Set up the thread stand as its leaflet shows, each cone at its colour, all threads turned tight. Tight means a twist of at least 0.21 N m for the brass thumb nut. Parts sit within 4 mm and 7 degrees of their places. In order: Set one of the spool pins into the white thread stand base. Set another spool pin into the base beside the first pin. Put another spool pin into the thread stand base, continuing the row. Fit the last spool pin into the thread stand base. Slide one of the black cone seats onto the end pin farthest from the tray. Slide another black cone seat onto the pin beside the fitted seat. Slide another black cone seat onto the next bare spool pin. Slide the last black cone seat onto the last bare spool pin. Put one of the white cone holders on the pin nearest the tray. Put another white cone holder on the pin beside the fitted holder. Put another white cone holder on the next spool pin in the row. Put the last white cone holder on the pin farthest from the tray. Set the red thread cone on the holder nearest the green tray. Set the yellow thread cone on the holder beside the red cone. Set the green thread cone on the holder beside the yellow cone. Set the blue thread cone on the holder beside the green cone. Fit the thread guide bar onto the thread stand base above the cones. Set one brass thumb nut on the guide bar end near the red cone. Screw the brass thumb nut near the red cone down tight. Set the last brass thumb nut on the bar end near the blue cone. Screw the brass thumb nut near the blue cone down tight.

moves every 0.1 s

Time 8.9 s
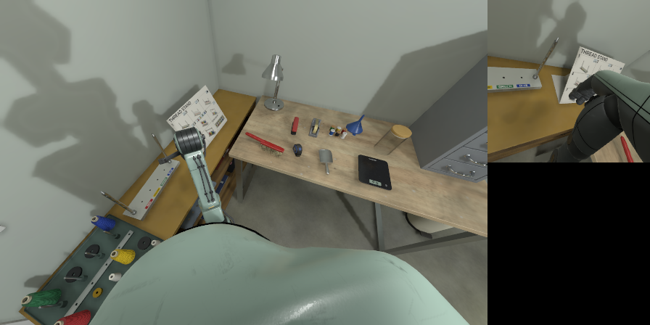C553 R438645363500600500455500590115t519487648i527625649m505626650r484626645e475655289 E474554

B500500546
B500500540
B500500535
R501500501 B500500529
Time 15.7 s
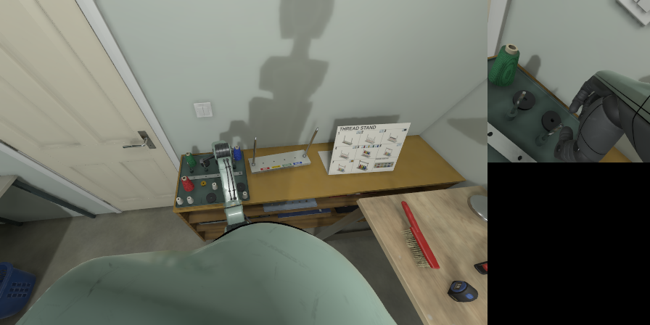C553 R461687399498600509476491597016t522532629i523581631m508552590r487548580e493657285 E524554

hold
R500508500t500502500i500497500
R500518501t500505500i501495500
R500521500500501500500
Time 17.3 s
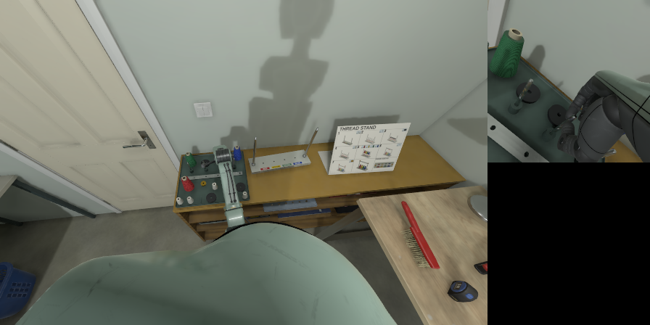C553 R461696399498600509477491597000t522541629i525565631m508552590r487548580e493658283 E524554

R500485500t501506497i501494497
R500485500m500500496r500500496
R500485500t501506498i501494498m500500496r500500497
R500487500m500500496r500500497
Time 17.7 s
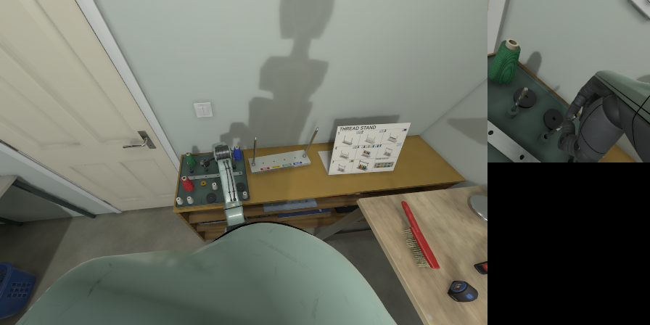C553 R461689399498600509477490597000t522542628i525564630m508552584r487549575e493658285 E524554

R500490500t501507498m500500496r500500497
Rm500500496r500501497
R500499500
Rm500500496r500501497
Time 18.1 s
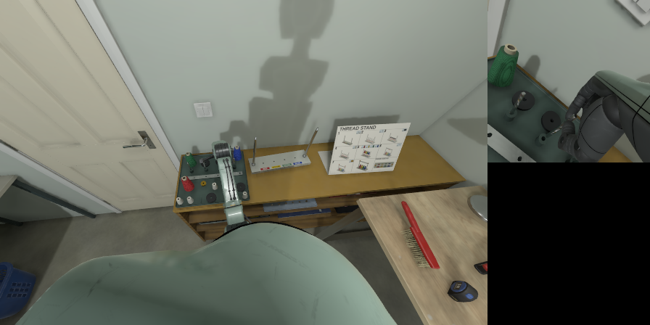C553 R461687399498600509477491597000t522542629i525564631m508552580r487549571e493657285 E524554

hold
R501498500m500501498r500501497
R507491501
R513482502m500502499r500502498
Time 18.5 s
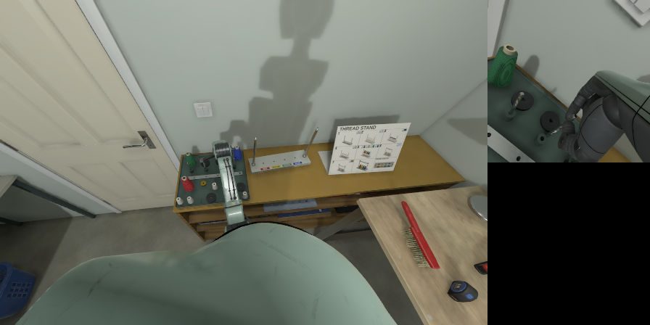C553 R462685399498600509476490597000t522542629i525564631m508553577r486550568e493657286 E524554

R521473502
R528467501
R534465498
R539468493500501500500
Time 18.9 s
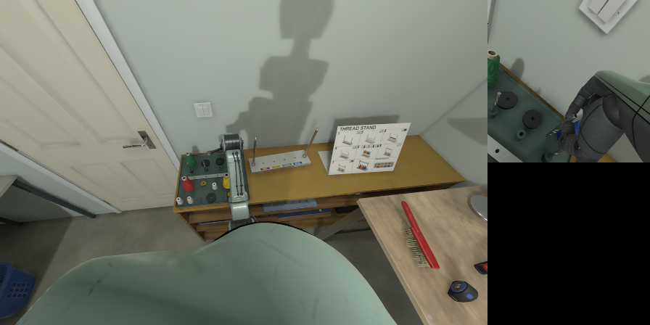C553 R474672399498600510477490597000t522542629i525564631m508554576r486552567e497656289 E524554

R543477484
R545487476
R546494472499501500500
R546497471
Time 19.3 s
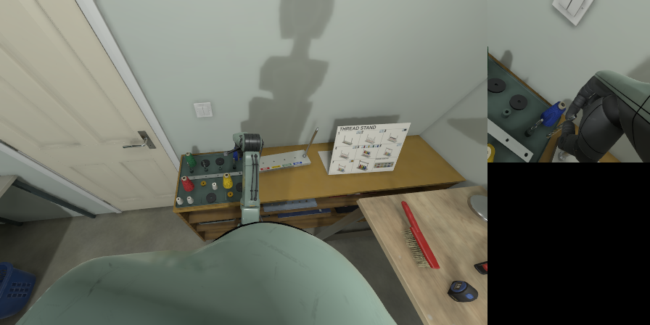C553 R493664390497599510478490597000t522542629i525564631m508554576r486552567e504658284 E524554

R546500472
R547503475
R547507483499501500500
R546510492
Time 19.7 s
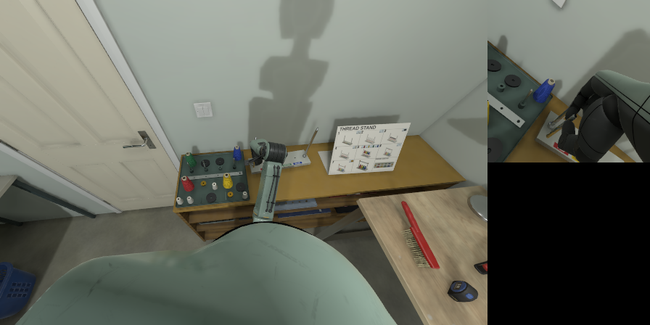C553 R514665380497599510479490597000t522542629i525564631m508554576r486552567e510660277 E524554

R539514508
R531518524500501499500
R520521537500501499500
R510523544
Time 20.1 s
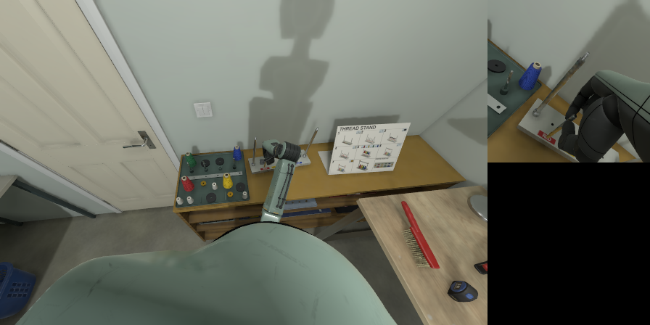C553 R528673389497600509479490597000t522542629i525564631m508554576r486552567e515658283 E524554

R504524544
R501524538
R500524528
R499523519
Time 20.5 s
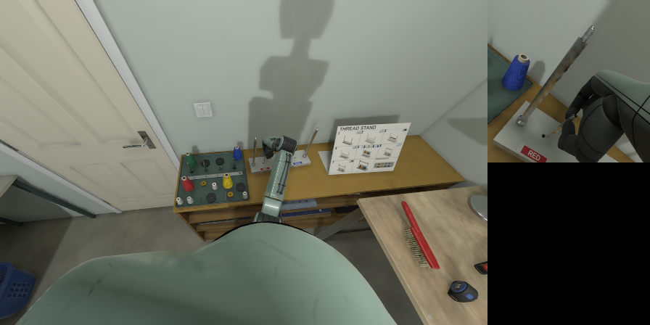C553 R529684405497600508479491597000t522542629i525564631m508554576r486552567e517653293 E524554

R499519510
R499515503
R499508500
R499502500
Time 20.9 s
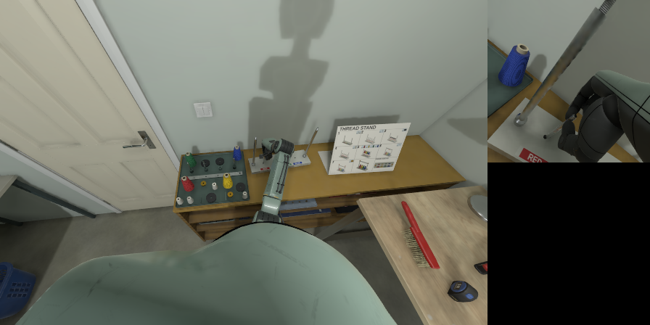C553 R529690408497600509480490597000t522542629i525564631m508554576r486552567e517653293 E524554

hold
hold
hold
R499502500
R499503500
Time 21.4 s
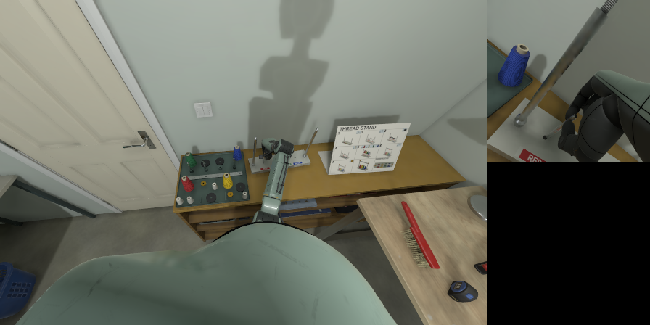C553 R529691408498600510480490597000t522542629i525564631m508554576r486552567e517653293 E524554

R499504500
R499504500
R499503499
R500502499
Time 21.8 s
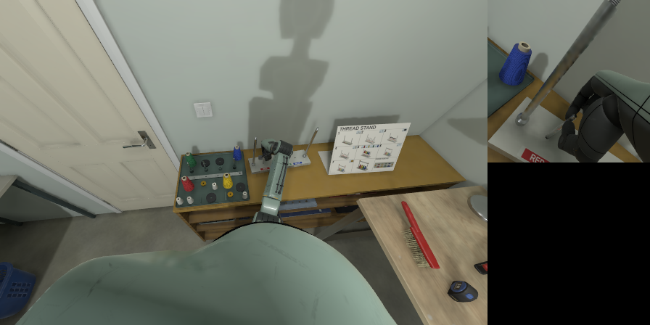C553 R529692408498600509480490597000t522542629i525564631m508554576r486552567e516653293 E524554

R500502500
R500502500
R500503500
R500504500
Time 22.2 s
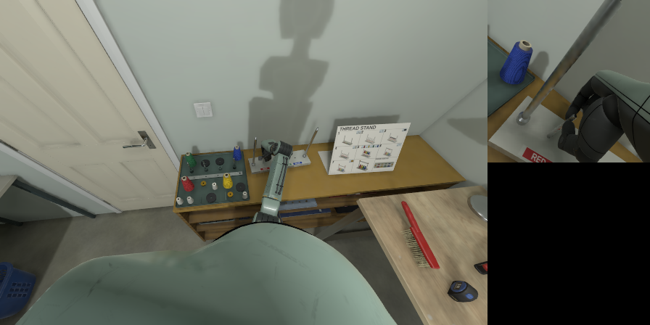C553 R529694408498600510480490597000t522542629i525564631m508554576r486552567e516653292 E524554

R500505500
R500506500
R500506500
R500505500
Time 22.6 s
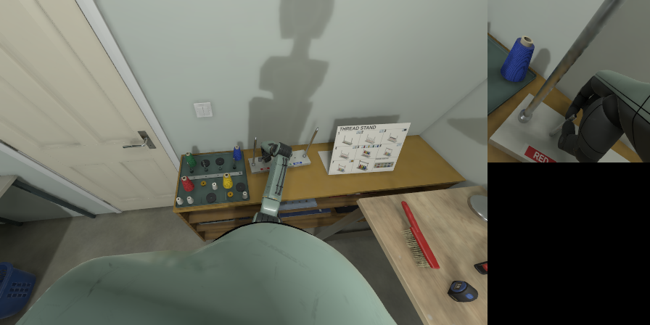C553 R529696408498600509480490597000t522542629i525564631m508554576r486552567e516653292 E524554

R500503500
hold
R500501500
hold
Rt501506498
Rt501503499i501497499
R500500500t500499500i500500501
Ri500501500
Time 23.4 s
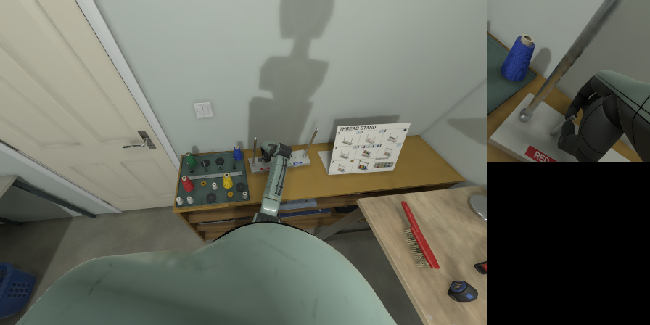C553 R529697408498600510480490597000t522542629i525564631m508554576r486552567e516653292 E524554

R500499500t500499500
R500498500t500499500i500501499
R500495500t500498500i499502500
R500489500t500494499i499507499m500499502r500499502
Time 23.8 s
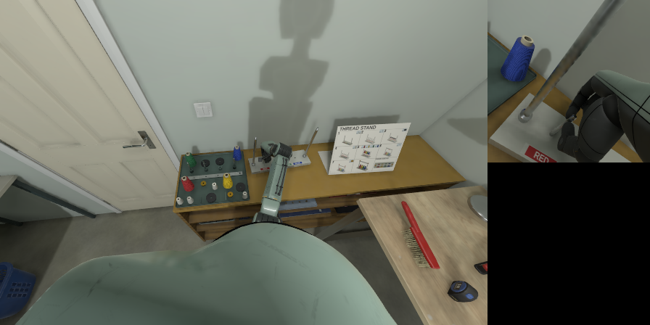C553 R529696407498600510480490597001t522540629i525566631m508554576r486552567e516653292 E524554

R500483500t500492500i498512500m500499507r500498506
R500477497t500490500i498513499m500498509
R500472492t500494501i499509500m500499509r500499506
R500474479t500498500m500500507r500499506
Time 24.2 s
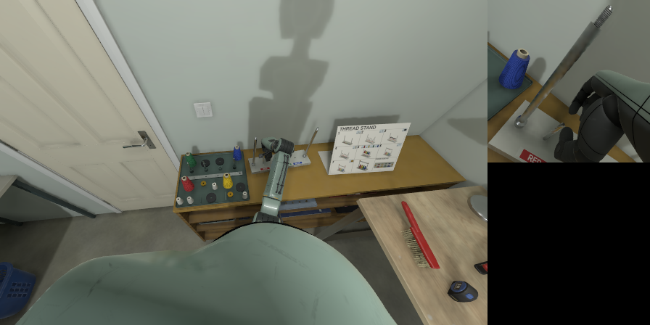C553 R529686406498599510480490597016t522530629i523579630m508552585r487550573e516653292 E524554

R500479465r500499506
R498486455t500502500
R494491452m500500501
R484494458499499500500r500500501
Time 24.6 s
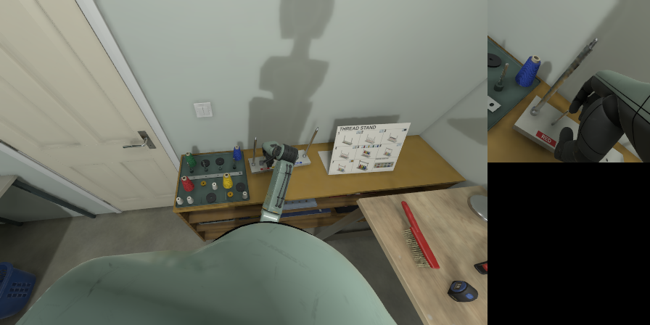C553 R527679388498599511480489597016t522531629i523581630m508553589r487549579e514659279 E524554

R474496468
R463498481
R453499493
R448499502499499500500
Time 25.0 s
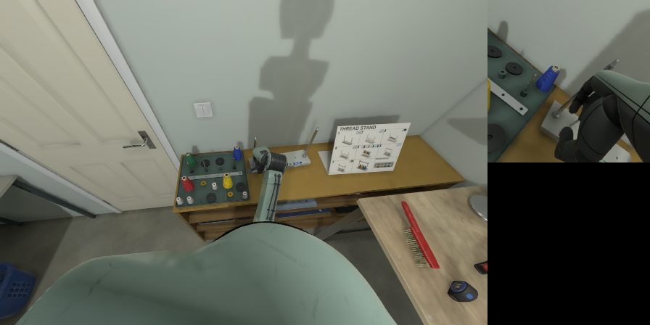C553 R512677379498599510479490597016t522532629i523581630m508552589r487549579e507663270 E524554

R448499508
R449499511500499501500
R449499512500499501500
R449499513
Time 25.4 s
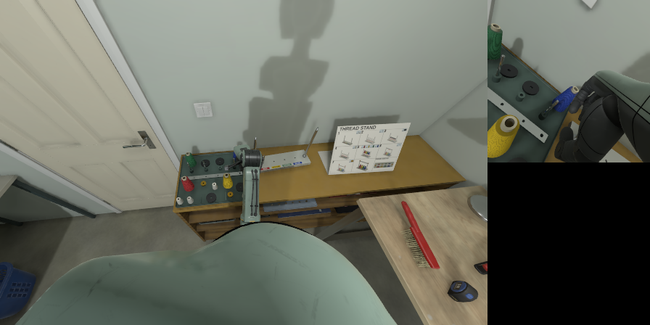C553 R489677383498600509478491597016t522532629i523581630m508552589r487549579e502662273 E524554

R449499513500499500500
R449499513
R449499514
R450501514
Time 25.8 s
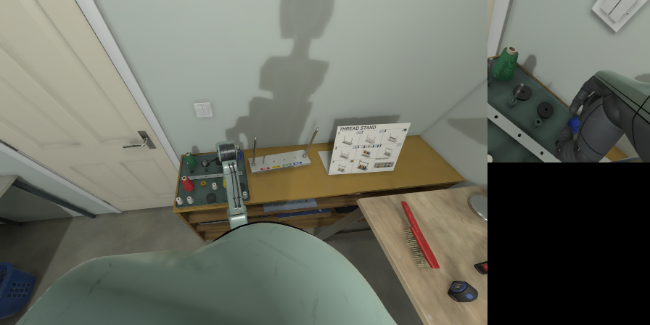C553 R466676389499600509477491597016t522532629i523581630m508552589r487549579e495659280 E524554

R451503514501499501500
R454505513
R459508511
R467513509
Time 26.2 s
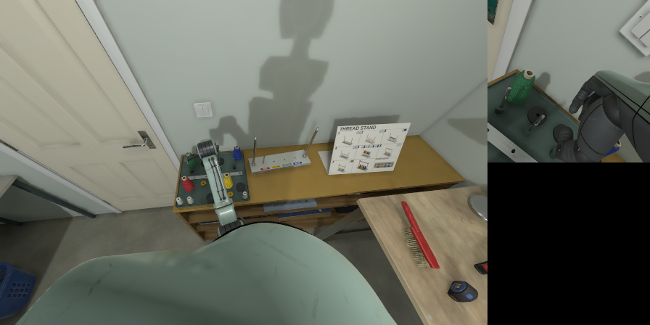C553 R445679395498600509477491597016t522532629i523581630m508552589r487549579e487656287 E524554

R476517507
R488517504
R497515501
R501510500
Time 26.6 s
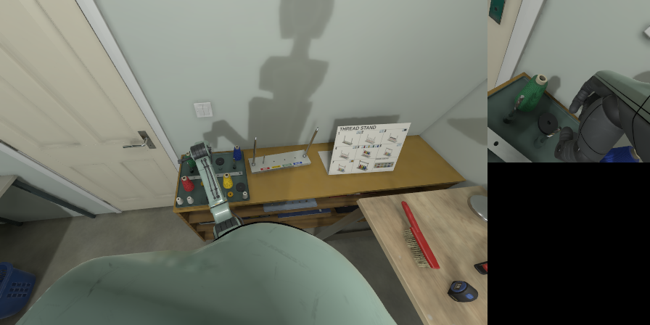C553 R438686397498600509477491597016t522532629i523581630m508552589r487549579e484655287 E524554

hold
hold
hold
R500510499t500502500i500498500
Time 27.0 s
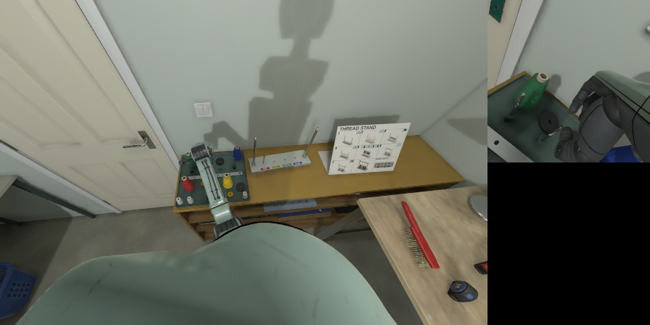C553 R438687397498599510477490597015t522532629i523581630m508552589r487549579e484655287 E524554

R501519499499499500500t500505500i500495500
R501521499
R501518499i501495500
R500513499i501495500
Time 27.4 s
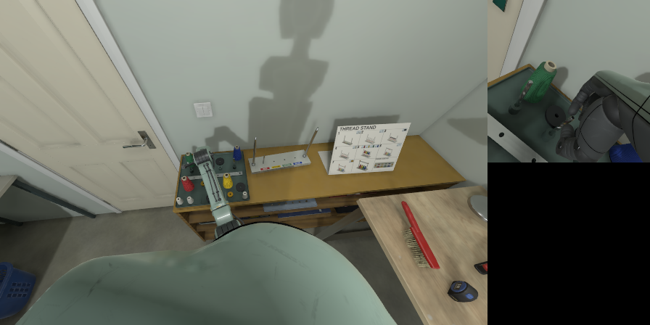C553 R438696396498600508476491597008t522537629i524575631m508552589r487549579e485656285 E524554

R500508500t501501500i501495500
Rt500502500i500495500
R500501500t500503500i500495500
Rt500503500i500495500
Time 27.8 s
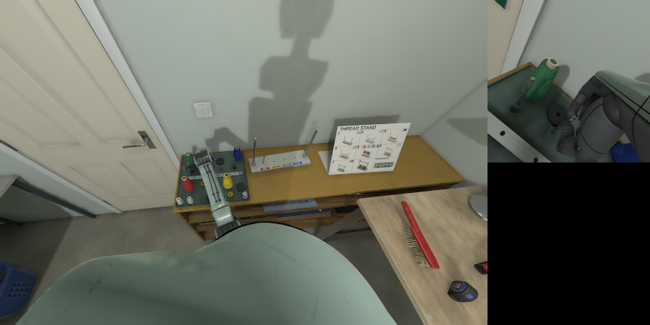C553 R438697396498600509476491597003t522539629i524569631m508552589r487549579e485656285 E524554

Rt500504500i501495500
R500500500t500504500i501495500
Rt500504500i501496500
R501497500t500501499i500499499
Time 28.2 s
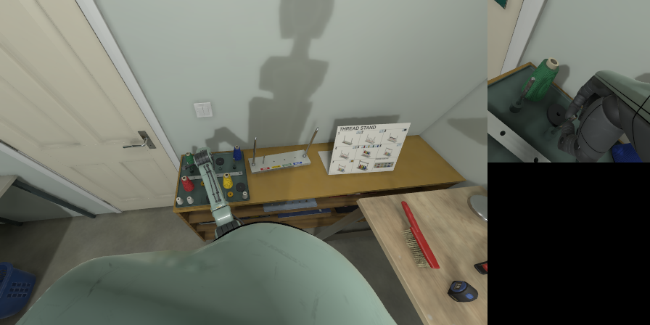C553 R438697396498600509476491597000t522542630i525565632m508552589r487549579e485656285 E524554

R501493500t500503497i500497497m500500498r500500498
R500488500t501505496i501495496m500500496r500500496
R500485500t501506497i501494497
R500484500t501506498m500500496r500500497
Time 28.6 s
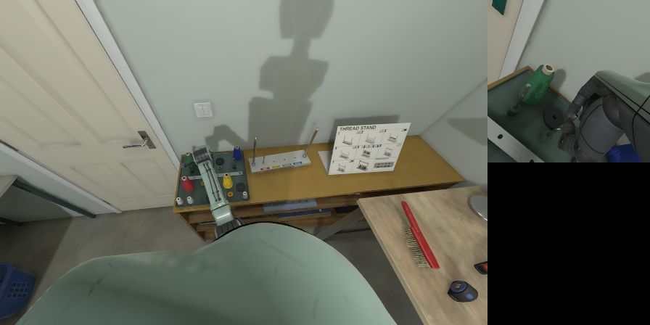C553 R438692396498600509476491597000t522542628i525564630m508553585r487549576e485656286 E524554

R500485500m500500496r500500497
R500488500t501506498m500500496r500500497
R500491500i501494497m500500496r500500497
R500495500m500500496r500501497
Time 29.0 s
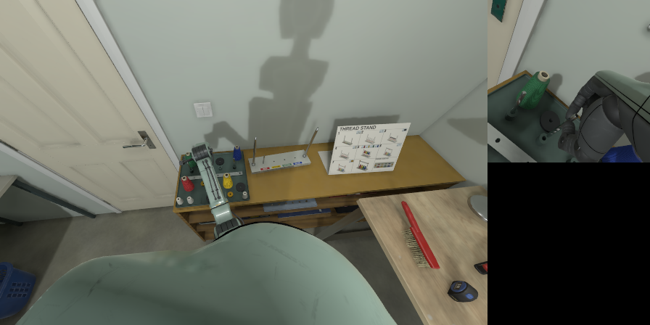C553 R438687396498600509476491597000t522542628i525564630m508553581r487549572e485655287 E524554

hold
Rm500500497r500501497
hold
R501499499m500501498r500501497
R506498491
